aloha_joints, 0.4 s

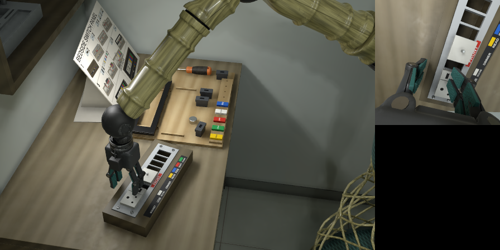R joints 124 12 10 80 -19 -47 -36, 878 -269 853, -1 2 -100, -71 71 2, 59. Torso joints 585. Base. Camera 1052 649 1868, -28 -70 -65, -93 36 0
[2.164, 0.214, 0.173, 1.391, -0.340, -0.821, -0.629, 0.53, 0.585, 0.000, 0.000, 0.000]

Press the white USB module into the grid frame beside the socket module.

[2.176, 0.204, 0.162, 1.406, -0.347, -0.806, -0.617, 0.52, 0.584, 0.000, 0.000, 0.000]
